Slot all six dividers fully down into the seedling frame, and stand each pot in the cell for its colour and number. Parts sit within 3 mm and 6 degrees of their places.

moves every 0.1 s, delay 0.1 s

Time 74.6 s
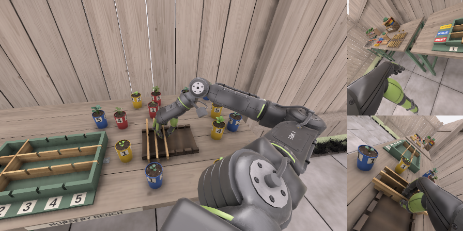C538 R492605357491600499402491485004t516540624i522559625m504561625r490540566l478539560e583568328 L364561214500600500590500456096t515512623i521394624m504394625r487393622l472396602e405541134 E441538

Rt500509496
Ri499494498
Rt500509496
Rt500510496
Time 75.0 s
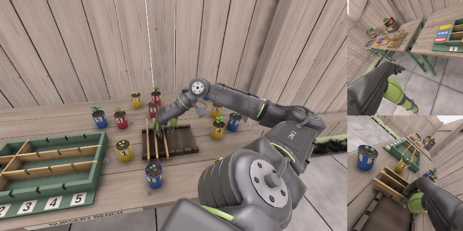C538 R492605357491600499402491485003t516542623i521559625m505561625r490540566l478539560e583568328 L364561214500600500590500456096t515512623i521394624m504394625r487393622l472396602e405541135 E441538

hold
hold
R500493500
R501486500e497503502
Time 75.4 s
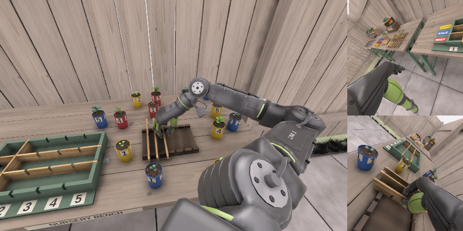C538 R492605357491600499402491485002t515543623i521559626m505561625r490540566l478539560e583568328 L364561214500600500590500456096t515512623i521394624m504394625r487393622l472396602e405541135 E441538

R501480500
R501476500
R499467499
R494459498t500500501
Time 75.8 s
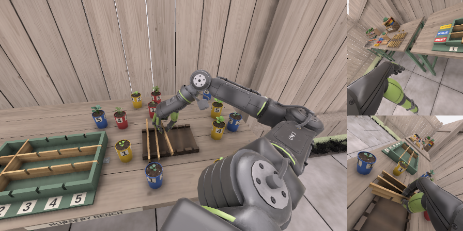C538 R492598357491600499402491485002t514543623i521559626m505562625r490540566l478539560e582568329 L364560214500600500590500456096t515512623i521394624m504394625r487393622l472396602e405541135 E441538

R479462493500499499500t501500501
R464472489m499499500
R453485486500499499500t503506498
R448495485500499499500t503509497
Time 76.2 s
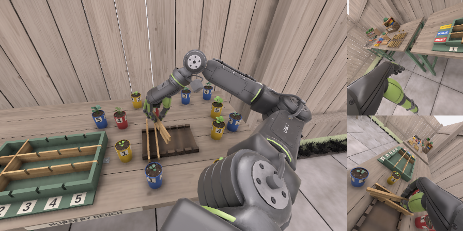C538 R484582355492600499402492484004t513540624i521556625m504562625r490540566l478539560e575562337 L364560214500600500590500456096t515512623i521394624m504394625r487393622l472396602e405541135 E441538

R447499484500499499500t504512496i500495499
R448499484
R449499485500499500500
R449500485e454477517
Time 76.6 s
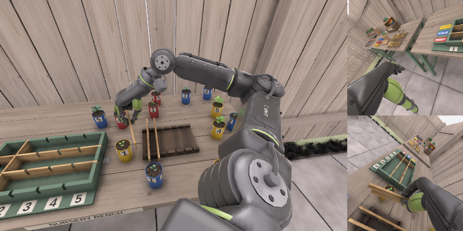C538 R464581349494600499402494483003t515542624i521558626m504563626r490540566l478539560e559552348 L364561214500600500590500456096t515512623i521394624m504394625r487393622l472396602e405541134 E441538

R448499485501499500500
R448498485
R449499484500500500500
R449499484500500500500
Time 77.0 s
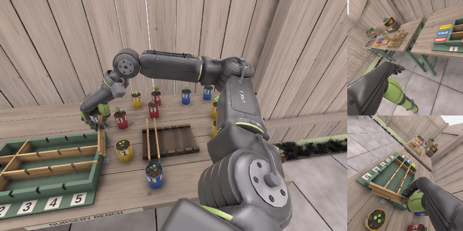C538 R439581342495600499402495481003t515543624i521558626m504563626r490540566l478539560e539542355 L364561214500600500590500456096t515512623i521394624m504394625r487393622l472396602e405541134 E441538

R449499485501499500500
R449499485e447486495
R449499485500499500500e447487491 Le502497499
R449498485
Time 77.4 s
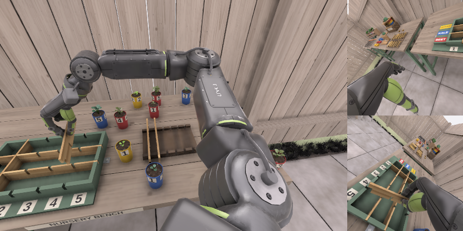C538 R419581336496600499402496480003t515543624i521558626m504563626r490540566l478539560e515536355 L364561214500600500590500456096t515512623i521394624m504394625r487393622l472396602e405541134 E441538

R450499485501499500500
R452501486
R460509488500500500500
R471516492500500500500
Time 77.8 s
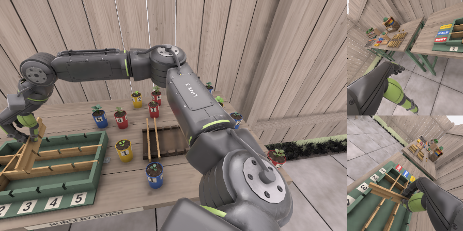C538 R396581329497600499402497478003t515543624i521558626m504563626r490540566l478539560e493534348 L364560214500600500590500456096t515512623i521394624m504394625r487393622l472396602e406540134 E441538

R485518497
R496515500e494504498
R501508501
hold
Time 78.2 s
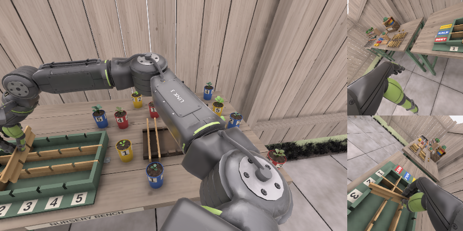C538 R386588326498600499402498478003t515543624i521558626m504563626r490540566l478539560e485537345 L364561214500600500590500456096t515512623i521394624m504394625r487393622l472396602e406540134 E441538

hold
hold
hold
R502499501
R503499501
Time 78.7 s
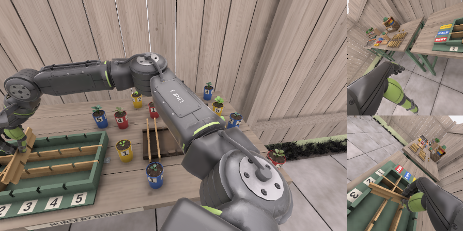C538 R385590326497600499402497478003t515543624i521558626m504563626r490540566l478539560e484537345 L364561214500600500590500456096t515512623i521394624m504394625r487393622l472396602e406540134 E441538

R503499502
hold
R502499501
R502499500
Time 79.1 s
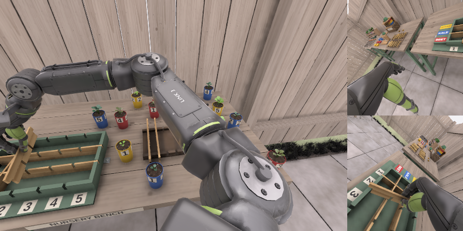C538 R386590327497600499402497478003t515543624i521558626m504563626r490540566l478539560e485537345 L364561214500600500590500456096t515512623i521394624m504394625r487393622l472396602e406540134 E441538

hold
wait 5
R502499500500502501500
R502499500499503502500
R503498500499504503500
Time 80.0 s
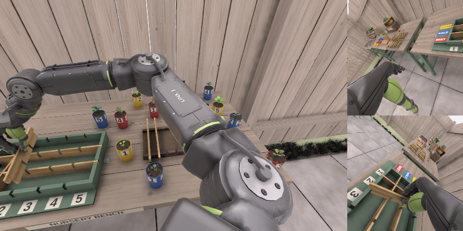C538 R386590327497600500402497479003t515543624i521558626m504563626r490540566l478539560e485537345 L364561214500600500590500456096t515512623i521394624m504394625r487393622l472396602e406540134 E441538

R503499500499505503500
R503499500499505503500
R503499500499504503500
R503499500500504503500
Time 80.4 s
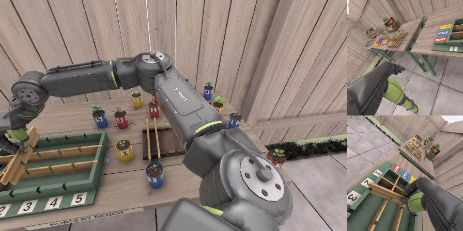C538 R387590327493600498401493485003t515543624i521558626m504563626r490540566l478539560e488536346 L364561214500600500590500456096t515512623i521394624m504394625r487393622l472396602e406540134 E441538

R503499500500505503500
R503499500499505503500
R503499500499505503500
R502499500499505503500
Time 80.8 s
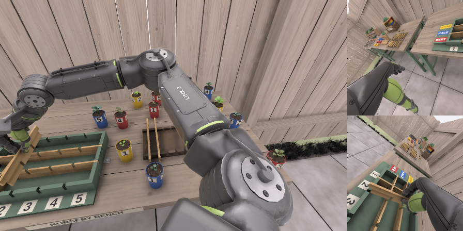C538 R387590327488599498401488493003t515543624i521558626m504563626r490540566l478539560e490535347 L364561214500600500590500456096t515512623i521394624m504394625r487393622l472396602e406540134 E441538

R502499500499504502500
R502499500500504502500
R503499500500503502500
hold
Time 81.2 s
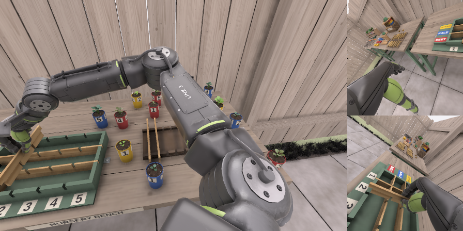C538 R387590327485599498401485499003t515543624i521558626m504563626r490540566l478539560e492535348 L364561214500600500590500456096t515512623i521394624m504394625r487393622l472396602e406540134 E441538

R502499501500501501500
hold
R501499500
hold
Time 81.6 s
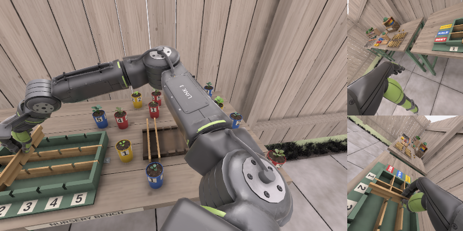C538 R388590327483599499401483502003t515543624i521558626m504563626r490540566l478539560e492534348 L364561214500600500590500456096t515512623i521394624m504394625r487393622l472396602e406540134 E441538

hold
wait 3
R501504500
R501508500499500499500
R502509500
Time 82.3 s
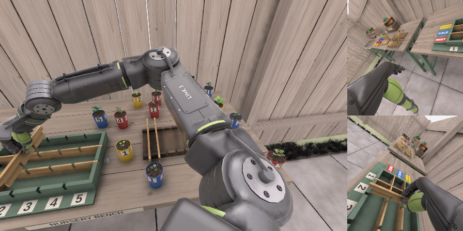C538 R388591326483599498401483502003t515543624i521558626m504563626r490540566l478539560e492535348 L364561214500600500590500456096t515512623i521394624m504394625r487393622l472396602e406540134 E441538

R501506501
R501505501
R501504500
R501502499
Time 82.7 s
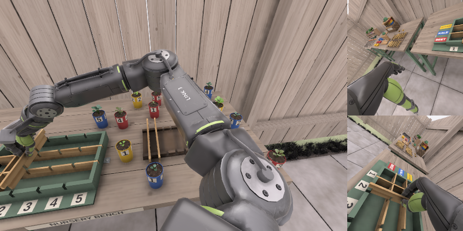C538 R388594327484599498401484502003t515543624i521558626m504563626r490540566l478539560e492537348 L364561214500600500590500456096t515512623i521394624m504394625r487393622l472396602e406540134 E441538

R500500499
Re498496498
R502499501
R504499501
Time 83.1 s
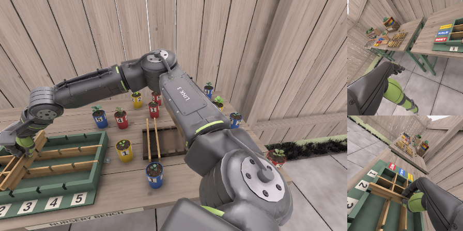C538 R387595326484599498401484502003t515543624i521558626m504563626r490540566l478539560e491536348 L364561214500600500590500456096t515512623i521394624m504394625r487393622l472396602e406540134 E441538

hold
hold
R500499500
R500500500
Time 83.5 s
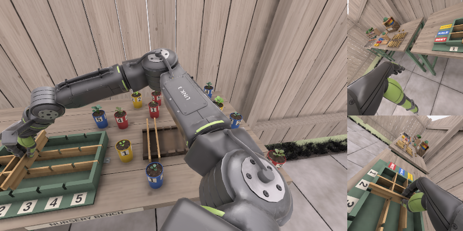C538 R388595327484599498401484502003t515543624i521558626m504563626r490540566l478539560e492536348 L364561214500600500590500456096t515512623i521394624m504394625r487393622l472396602e406540134 E441538

R501501500
hold
R501500500
hold
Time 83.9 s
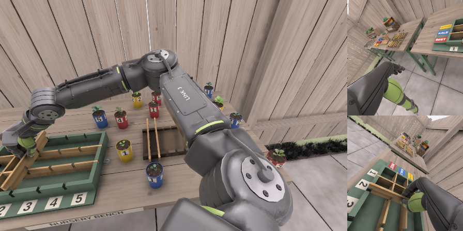C538 R388596327484599498401484502003t515543624i521558626m504563626r490540566l478539560e491536348 L364561214500600500590500456096t515512623i521394624m504394625r487393622l472396602e406540134 E441538

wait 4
R501498499
hold
hold
R501499500
hold
hold
hold
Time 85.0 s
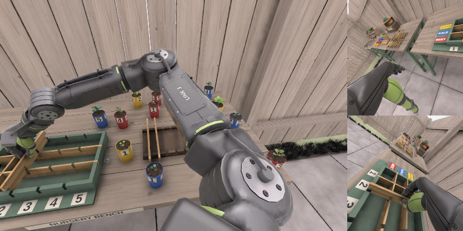C538 R388596326484599498401484502003t515543624i521558626m504563626r490540566l478539560e491536348 L364561214500600500590500456096t515512623i521394624m504394625r487393622l472396602e406540134 E441538

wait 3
R501501500
R501502500
R501504501
R501504500
R501504500
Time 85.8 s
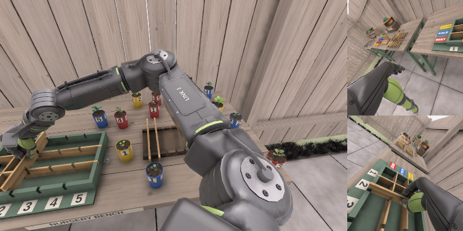C538 R387596326484599498401484502003t515543624i521558626m504563626r490540566l478539560e491537348 L364561214500600500590500456096t515512623i521394624m504394625r487393622l472396602e406540134 E441538

R501503500
R501502501
hold
hold
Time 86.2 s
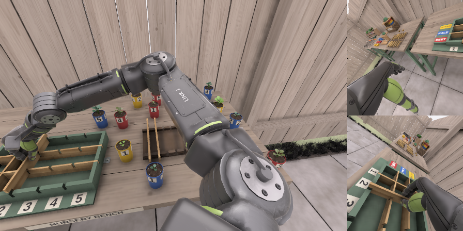C538 R387599326484599498401484502003t515543624i521558626m504563626r490540566l478539560e491538348 L364561214500600500590500456096t515512623i521394624m504394625r487393622l472396602e406540134 E441538

R502499500
R502500499
hold
hold
R501499500
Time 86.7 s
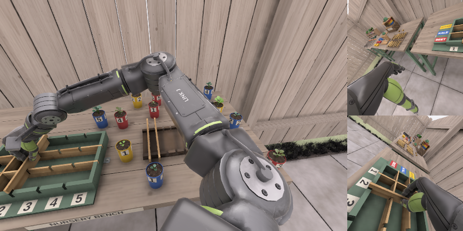C538 R388599326484599498401484502003t515543624i521558626m504563626r490540566l478539560e491538348 L364561214500600500590500456096t515512623i521394624m504394625r487393622l472396602e406540134 E441538

R501500500
R501501501
R502501502
R503501502
R502501501
R500501499
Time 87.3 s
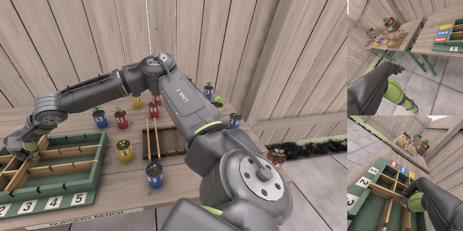C538 R388599327484599498401484502003t515543624i521559626m504563626r490540566l478539560e491538349 L364561214500600500590500456096t515512623i521394624m504394625r487393622l472396602e406540134 E441538

R499501498
R499501498
R500501499t500500499
R501502500m499499500
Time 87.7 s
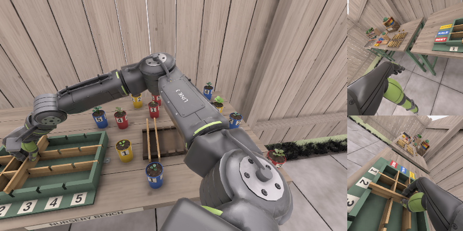C538 R387599326484599498401484502002t515543624i521559626m504563626r490540566l478539560e490538348 L364561214500600500590500456096t515512623i521394624m504394625r487393622l472396602e406540134 E441538

R502502501t501501498
R502502501t502505498
R503501500t502508497
R504501500t503511497
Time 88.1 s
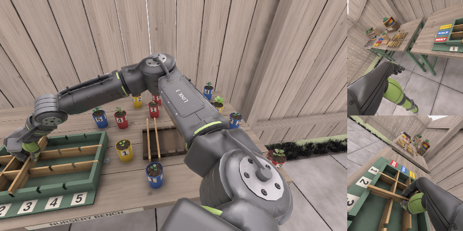C538 R387600326484599498401484502004t515540623i521556625m503562626r490540566l478539560e490539348 L364561214500600500590500456096t515512623i521394624m504394625r487393622l472396602e406540134 E441538

R502501501
R500501500
R499501500
R498501500
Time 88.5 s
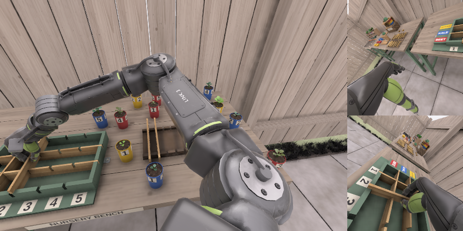C538 R388600326484599498401484502003t515543623i521558626m503563626r490540566l478539560e490539349 L364561214500600500590500456096t515512623i521394624m504394625r487393622l472396602e406540134 E441538

R500501500m499499500
hold
R502503500
R502504500
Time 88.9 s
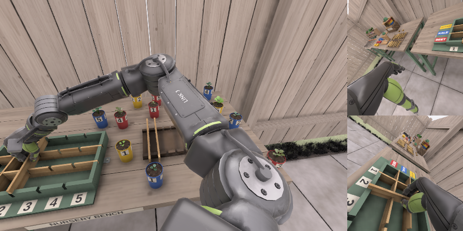C538 R387601326484599498401484502003t515543623i521558626m502563627r490540566l478539560e490539348 L364561214500600500590500456096t515512623i521394624m504394625r487393622l472396602e406540134 E441538

hold
hold
hold
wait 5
R501498500
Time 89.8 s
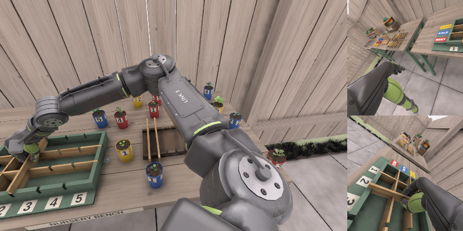C538 R387601326484599498401484502003t515543623i521558626m501564627r490540566l478539560e490539348 L364561214500600500590500456096t515512623i521394624m504394625r487393622l472396602e406540134 E441538

R501494499
R500491499499500500500
R500489499
R501492500
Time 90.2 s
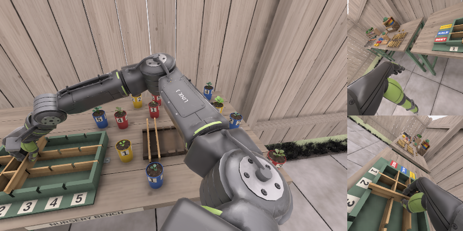C538 R387599326484599497401484502003t516543623i521559626m501564627r490540566l478539560e490539348 L364561214500600500590500456096t515512623i521394624m504394625r487393622l472396602e406540134 E441538

hold
hold
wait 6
R502500500500501500500
R503502501500502500500
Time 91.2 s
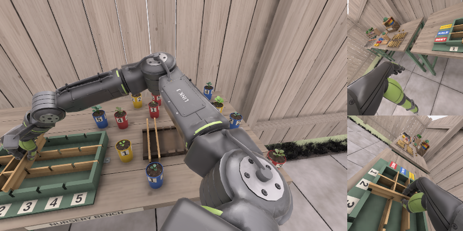C538 R387598326484599497401484502003t516543623i521559626m501564627r490540566l478539560e491538348 L364561214500600500590500456096t515512623i521394624m504394625r487393622l472396602e406540134 E441538

R503504501500502500500
R502505500
R502503499e498499499
Re499497499
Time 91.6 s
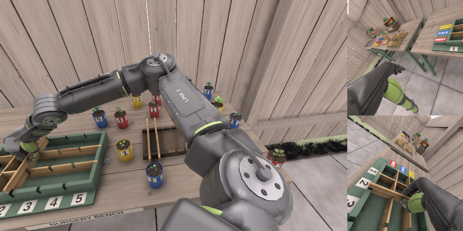C538 R388599326484599497401484504003t516543623i521559626m501564627r490540566l478539560e491539348 L364561214500600500590500456096t515512623i521394624m504394625r487393622l472396602e406540134 E441538

hold
R501499500
R501499501
hold
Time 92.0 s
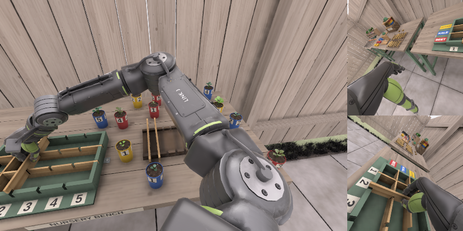C538 R388600326484599497401484504003t515543623i521559626m501564627r490540566l478539560e491538348 L364561214500600500590500456096t515512623i521394624m504394625r487393622l472396602e406540134 E441538

R501500501
R501500500
R501500500
R501501499
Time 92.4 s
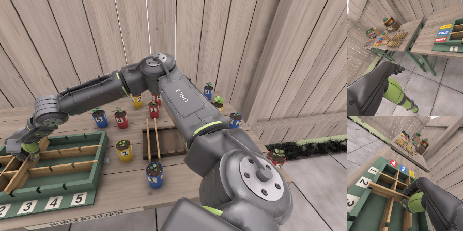C538 R388601326484599497401484504003t516543623i521559626m501564627r490540566l478539560e491538348 L364561214500600500590500456096t515512623i521394624m504394625r487393622l472396602e406540134 E441538

R500501499
R499500500
R500499500
R502499500
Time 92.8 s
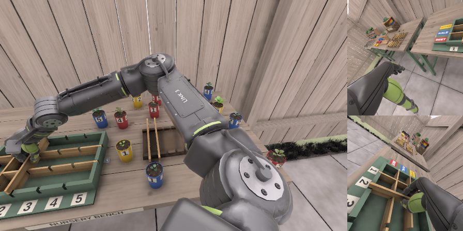C538 R387601326484599497401484504003t516543623i521558626m501563627r490540566l478539560e490539348 L364561214500600500590500456096t515512623i521394624m504394625r487393622l472396602e406540134 E441538

R504499500
R504499500
hold
R501499500
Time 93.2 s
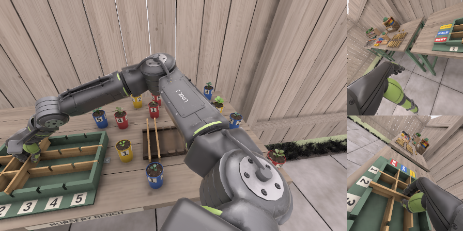C538 R388601326484599497401484504003t516543623i521559626m501563627r490540566l478539560e491539348 L364561214500600500590500456096t515512623i521394624m504394625r487393622l472396602e406540134 E441538

R500499499
R500499498m499499500
hold
R501499500
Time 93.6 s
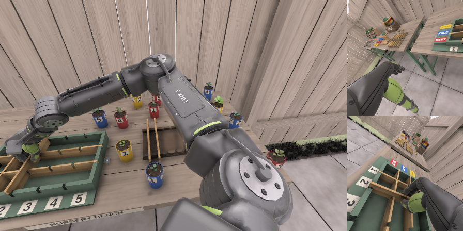C538 R388601326484599497401484504003t515543623i521559626m501564627r490540566l478539560e490539348 L364561214500600500590500456096t515512623i521394624m504394625r487393622l472396602e406540134 E441538

R501499502
R501499503
R501499501
R501499499
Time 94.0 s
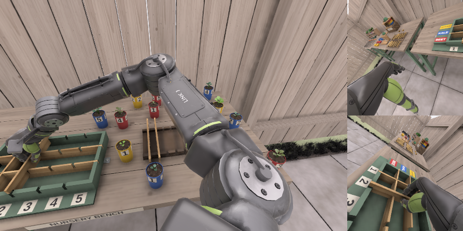C538 R388601327484599497401484504003t516543623i521559626m500564627r490540566l478539560e490539348 L364561214500600500590500456096t515512623i521394624m504394625r487393622l472396602e406540134 E441538

R501500499
R501501499
R500501499
R499500499
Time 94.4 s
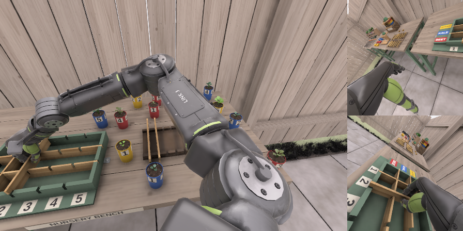C538 R388602326484599497401484504003t516543623i521559626m500564627r490540566l478539560e490539348 L364561214500600500590500456096t515512623i521394624m504394625r487393622l472396602e406540134 E441538

R500500500
R502500500 L501499500
R503500500
R504499500
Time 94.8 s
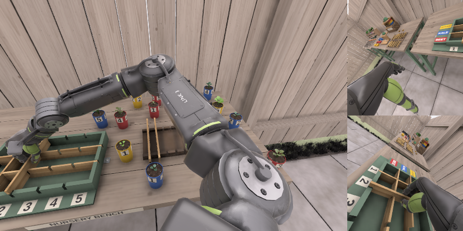C538 R388602326484599497401484504003t515543623i521559626m500564627r490540566l478539560e490539348 L364561214500600500590500456096t515512623i521394624m504394625r487393622l472396602e406540134 E441538

R503499500
R501500500
R500501500
R500501500
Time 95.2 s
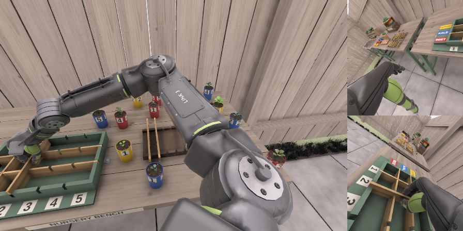C538 R388603326484599497401484504003t515543623i521559626m500564627r490540566l478539560e490540348 L364561214500600500590500456096t515512623i521394624m504394625r487393622l472396602e406540134 E441538

hold
R501500499
hold
hold
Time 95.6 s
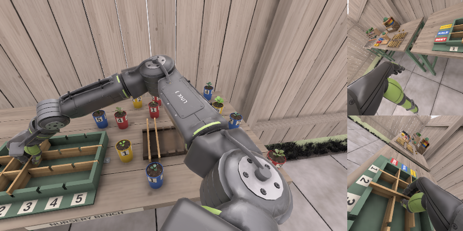C538 R388603326484599497401484504003t515543623i521559626m500564627r490540566l478539560e490540348 L364561214500600500590500456096t515512623i521394624m504394625r487393622l472396602e406540134 E441538

R501502500
R501505500
R501506500
R501506499
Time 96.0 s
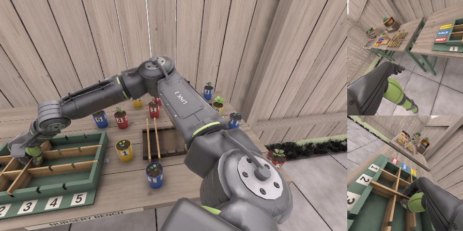C538 R388605326484599497401484504003t515543623i521559626m500564627r490540566l478539560e490541348 L364561214500600500590500456096t515512623i521394624m504394625r487393622l472396602e406540134 E441538

hold
hold
R500503500
R500505500
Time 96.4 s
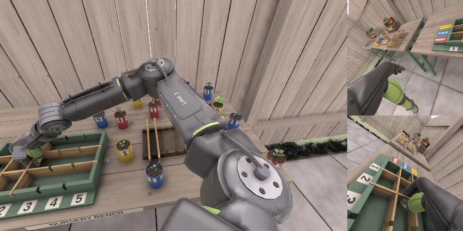C538 R388606326484599497401484504003t515543623i521559626m500564627r490540566l478539560e490542348 L364561214500600500590500456096t515512623i521394624m504394625r487393622l472396602e406540134 E441538

hold
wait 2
Rt501504499i500496499m500499500
Rt500501500i500501500m500501500
Rt500498500i500502500m500502500
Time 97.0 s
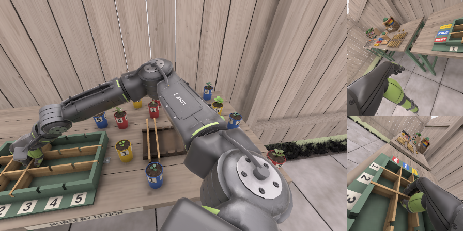C538 R387607326484599497401484504003t515543623i521558626m500564627r490540566l478539560e489542349 L364561214500600500590500456096t515512623i521394624m504394625r487393622l472396602e406540134 E441538

Rt500496500i499504500m499505500
Ri499504500m499503500
Rm500499500
Rt500495500i501501499m503497499
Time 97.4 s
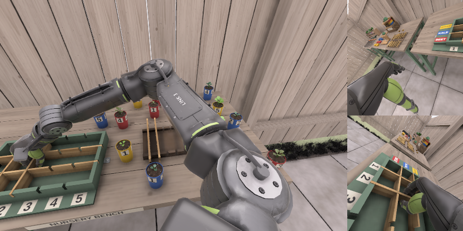C538 R388608326484599497401484504011t515539623i520562626m500568627r490540566l478539560e489542348 L364561214500600500590500456096t515512623i521394624m504394625r487393622l472396602e406540134 E441538

Rt500494501i502500500m504497499
Ri503500500m504498499
Rt500497501m503498499
Rt500498500m503499499
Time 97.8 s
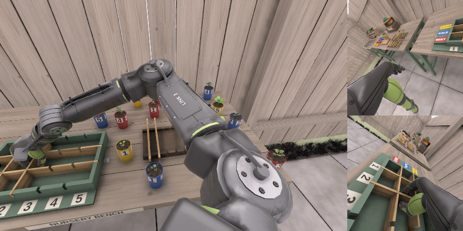C538 R388607326484599497401484504015t515533624i522563626m503564626r490540566l478539560e489542348 L364561214500600500590500456096t515512623i521394624m504394625r487393622l472396602e406540134 E441538

hold
hold
R502491500t500501500i500499500m500499500
R502481500t500501500e502489499
